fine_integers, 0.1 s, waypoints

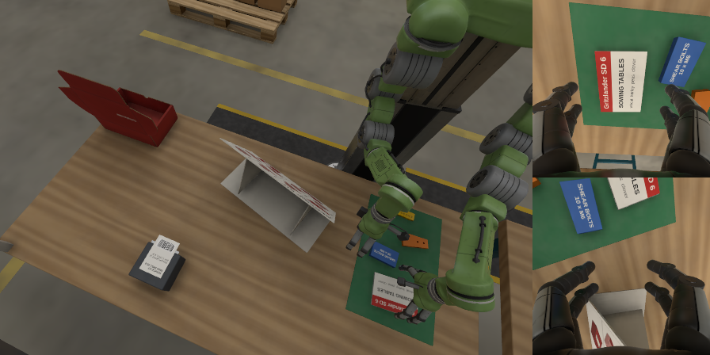R 489 -201 923, 22 -1 -98, 88 -42 20, 73, tips 18 -44 147, 18 44 147, -18 44 146, -18 -44 147. L 615 -45 892, 0 0 -100, -99 12 0, 123, tips 18 70 147, 18 -69 146, -18 -69 147, -18 70 147. Base. Camera 741 -490 1716, -45 -5 -89, -20 98 4
48928,-20143,92288,25335,16147,2801,7277,1840,-4428,14691,1842,4449,14661,-1842,4423,14649,-1842,-4394,14662,61526,-4481,89210,20855,-23466,-17,12318,1839,6987,14664,1842,-6931,14648,-1842,-6911,14672,-1842,6974,14669,0,0,0

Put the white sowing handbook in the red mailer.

49026,-20215,92321,25385,16171,2829,7304,1840,-4405,14691,1842,4408,14692,-1842,4455,14648,-1842,-4335,14667,61813,-3955,83833,20741,-23611,81,12290,1839,6980,14667,1842,-6915,14665,-1842,-6941,14663,-1842,7003,14661,25,10,-3
